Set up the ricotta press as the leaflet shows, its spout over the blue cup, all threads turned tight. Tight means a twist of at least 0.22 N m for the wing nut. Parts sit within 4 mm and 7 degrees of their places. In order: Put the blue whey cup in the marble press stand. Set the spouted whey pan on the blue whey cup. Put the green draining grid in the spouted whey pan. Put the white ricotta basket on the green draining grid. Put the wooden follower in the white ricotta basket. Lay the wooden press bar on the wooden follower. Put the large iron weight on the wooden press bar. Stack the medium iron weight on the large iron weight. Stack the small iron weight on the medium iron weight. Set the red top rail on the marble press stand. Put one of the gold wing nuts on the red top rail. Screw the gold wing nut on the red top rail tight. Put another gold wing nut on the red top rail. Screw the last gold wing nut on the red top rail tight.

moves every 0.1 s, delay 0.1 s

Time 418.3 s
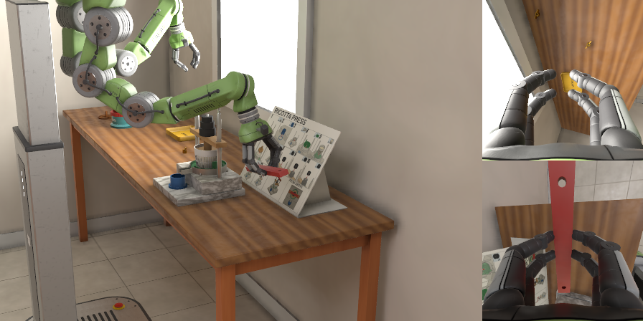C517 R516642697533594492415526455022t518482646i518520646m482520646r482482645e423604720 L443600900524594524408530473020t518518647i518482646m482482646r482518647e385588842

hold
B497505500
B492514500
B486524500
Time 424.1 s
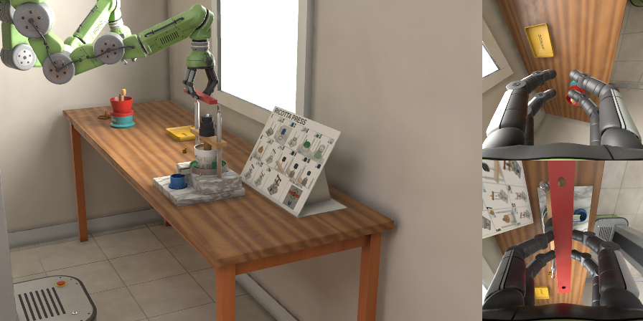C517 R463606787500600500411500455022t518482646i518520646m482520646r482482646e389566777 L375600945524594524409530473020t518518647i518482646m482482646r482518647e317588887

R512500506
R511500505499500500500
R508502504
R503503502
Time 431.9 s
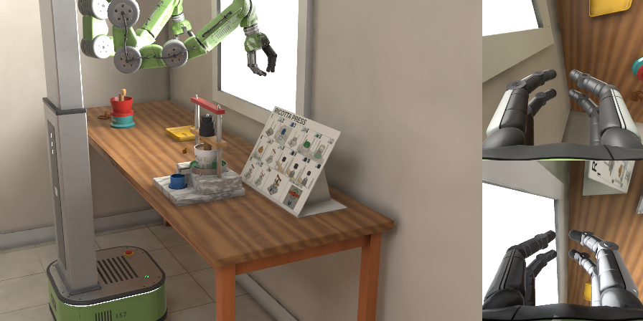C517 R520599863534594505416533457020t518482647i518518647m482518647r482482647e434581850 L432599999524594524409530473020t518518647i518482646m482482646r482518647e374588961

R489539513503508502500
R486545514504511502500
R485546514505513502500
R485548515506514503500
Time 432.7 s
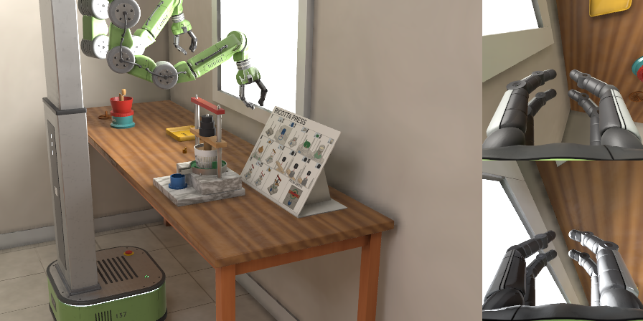C517 R510635875528596506405528490020t518482647i518518647m482518647r482482647e423602853 L432600999524594524409530473020t518518647i518482646m482482646r482518647e374588961

R495546519502515509500
R497545520500514511500
R498543519499514511500
R499540517499513510500
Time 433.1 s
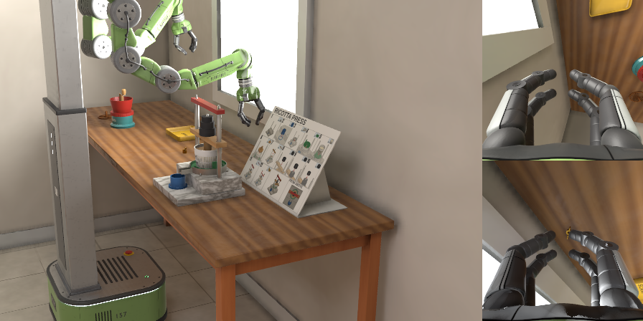C517 R508655883515599504402515512020t518482647i518518647m482518647r482482647e426605856 L432600999524594524409530473020t518518647i518482646m482482646r482518647e374588961

R499535515499511509500
R500524511499507506500
R499515508500504504500
R499507504500502502500
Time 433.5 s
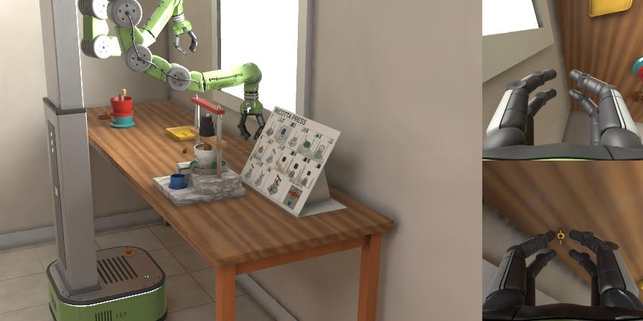C517 R508670890502600500404502527020t518482647i518518647m482518647r482482647e434604861 L433600999524594524409530473020t518518647i518482646m482482646r482518647e374588961

hold
R499500499500501500500
hold
hold
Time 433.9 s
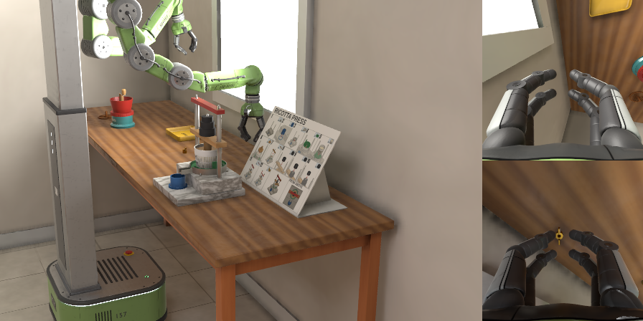C517 R508672891500600500404500529020t518482647i518518647m482518647r482482647e436604862 L432600999524594524409530473020t518518647i518482646m482482646r482518647e374588961

hold
hold
R502506501
R504514503
R506520504
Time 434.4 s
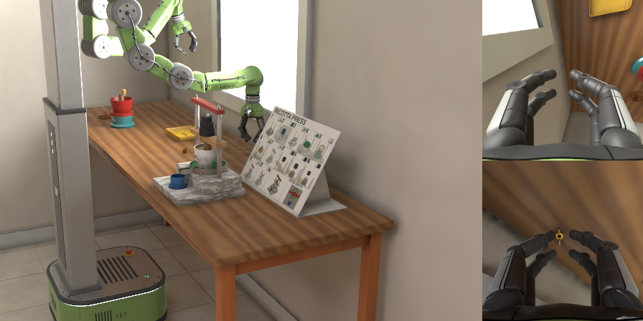C517 R508673891500600500404500530020t518482647i518518647m482518647r482482647e436604862 L432600999524594524409530473020t518518647i518482646m482482646r482518647e374588961

R506522504
R504521503
R501518501
R499514500501501499500
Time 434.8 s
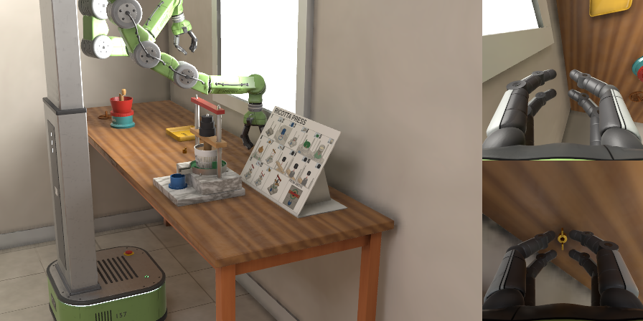C517 R510682893499600499404499529020t518482647i518518647m482518647r482482647e441603865 L432600999524594524409530473020t518518647i518482646m482482646r482518647e374588961

R499510499
R499505499
hold
hold
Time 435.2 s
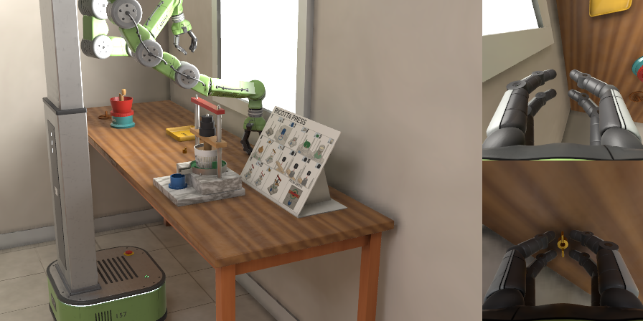C517 R511687893500600500405500530020t518482647i518518647m482518647r482482647e442603865 L432600999524594524409530473020t518518647i518482646m482482646r482518647e374588961

Rt500503500i500497500m500497500r500503500
Rt500505500i500495500m500495500r500506500
Rt500505500i500495500m500494500
Rt500505500i500495500m500494500r500506500
Rt500505500i500495500m500494500r500506500
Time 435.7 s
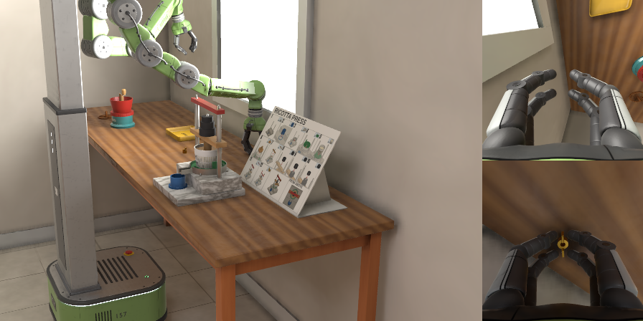C517 R511687893500600500405500530011t518487647i518514647m482514647r482486647e441603865 L432600999524594524409530473020t518518647i518482646m482482646r482518647e374588961

Rt500505500i500495500m500494500r500506500
Rt500505500i500495500m500494500r500506500
Rt500503500i500495500m500499500r500501500
Rt500508496i500488495m500487494r500513494
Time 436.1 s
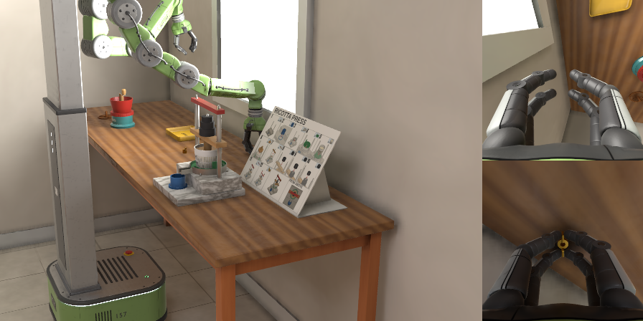C517 R511687893500600500405500530001t518492647i518510647m482509648r482492648e441603865 L432600999524594524409530473020t518518647i518482646m482482646r482518647e374588961

Rt500515491i500477487m500475486r500524486
Rt500522486i500469479m500467478r500533478
Rt500521488m500468480r500531480
Ri500471481m500469480
hold
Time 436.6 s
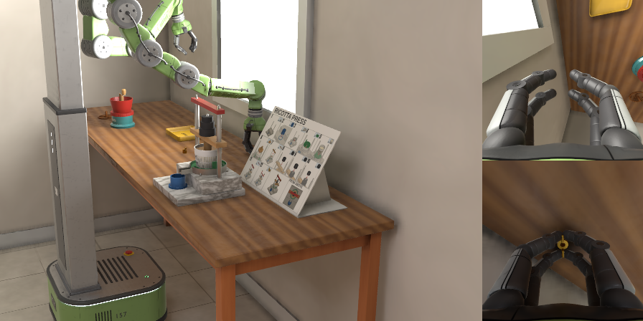C517 R511687893500600500405500530000t518494646i518507646m482507646r482493646e441603865 L432600999524594524409530473020t518518647i518482646m482482646r482518647e374588961

hold
R499490499
R499481499
R499475499500499499500
R498474498500497499500
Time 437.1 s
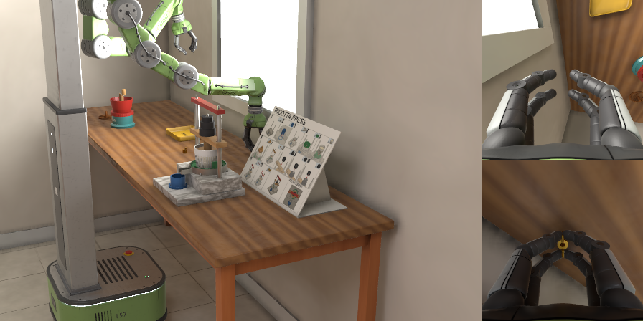C517 R511682893500600500405500530000t518494646i518507646m482507646r482493646e440603864 L432600999524594524409530473020t518518647i518482646m482482646r482518647e374588961

R498471496501495497500
R498468494501492496500
R496464493501489494500
R496460491501486492500
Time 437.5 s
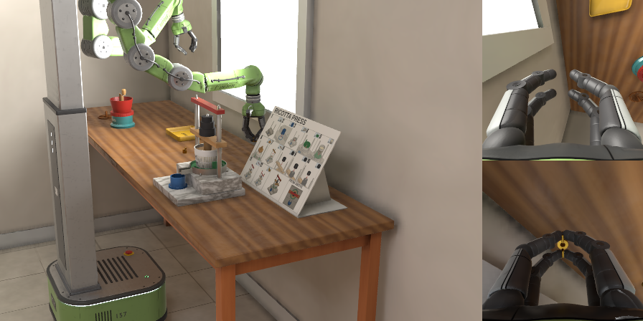C517 R510670891506600502403505522000t518494646i518507646m482507646r482493646e435604862 L432600999524594524409530473020t518518647i518482646m482482646r482518647e374588961

R496458490501484491500
R496457490501484491500
R497459490500484492500
R498460490499483492500
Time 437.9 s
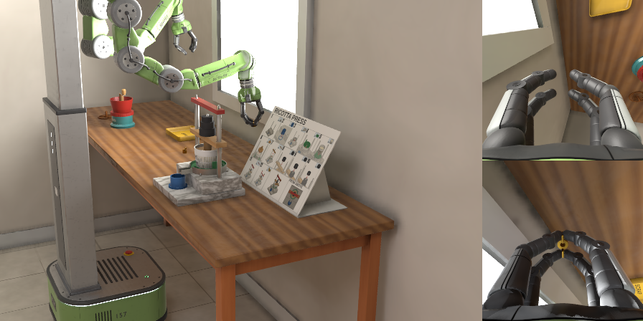C517 R509652888518598506402518500000t518494646i518507646m482507646r482493646e427605858 L432600999524594524409530473020t518518647i518482646m482482646r482518647e374588961

R500462491498482493500
R501464491497482494500
R502466491496483494500
R502467492496483495500
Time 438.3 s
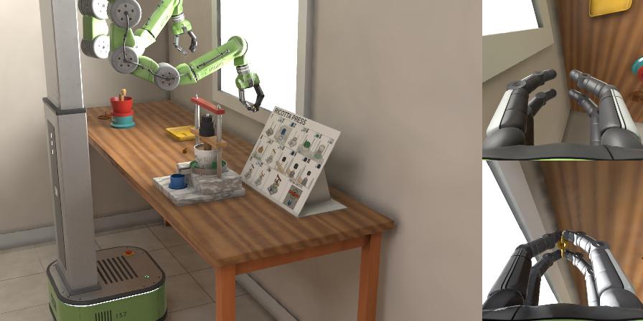C517 R509637884526596509407528475000t518494646i518507646m482507646r482493646e424603855 L432600999524594524409530473020t518518647i518482646m482482646r482518647e374588961

R503469492495483496500
R504470492495482496500
R504472492494482496500
R504472493494482497500
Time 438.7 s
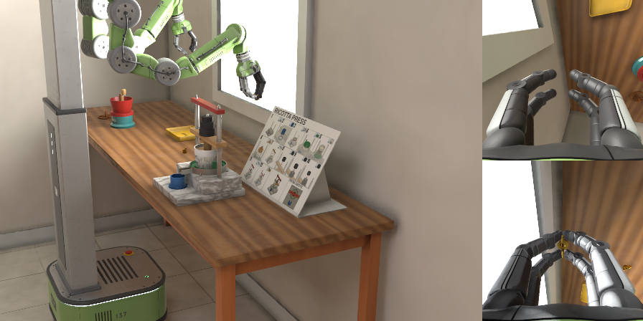C517 R511624881530595510419531451000t518494646i518507646m482507646r482493646e425598855 L432600999524594524409530473020t518518647i518482646m482482646r482518647e374588961

R505474493494483498500
R506473493494483498500
R506474493494483498500
R505474493494482497500
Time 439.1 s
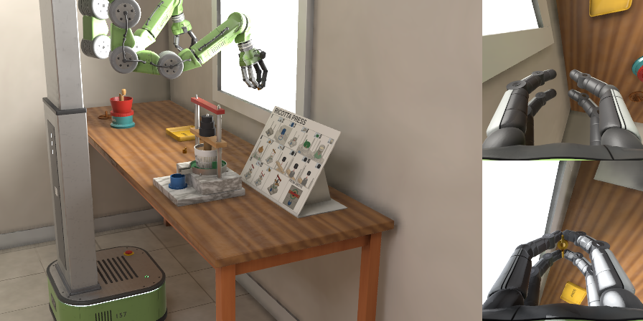C517 R514613878531595509435528430000t518494646i518507646m482507646r482493646e428592855 L432600999524594524409530473020t518518647i518482646m482482646r482518647e374588961

R505474494494482497500
R505473494494483498500
R505475495494484498500
R504477497495485498500
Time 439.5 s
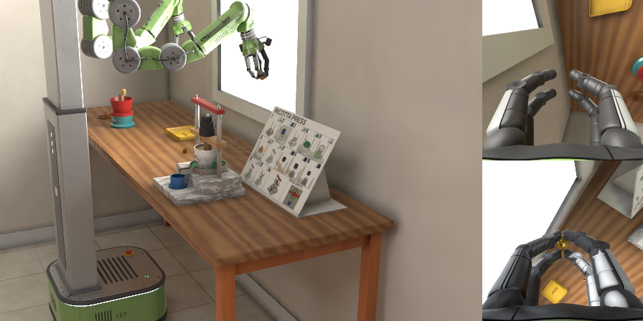C517 R516603876532594509456523413000t518494646i518507646m482507646r482493646e431584854 L432600999524594524409530473020t518518647i518482646m482482646r482518647e374588961

R503482498496488498500e503483500 Le501501501
R501487499497492498500
R500493499498496499500
hold
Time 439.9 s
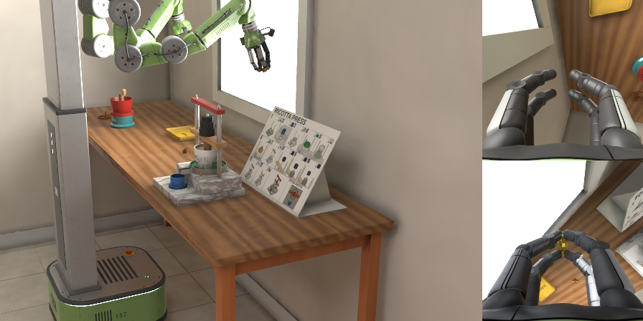C517 R518596876533594509470519407000t518494646i518507646m482507646r482493646e433577854 L432600999524594524408530473020t518518647i518482646m482482646r482518647e374588961

hold
hold
B498499496
B491496485
B480491469
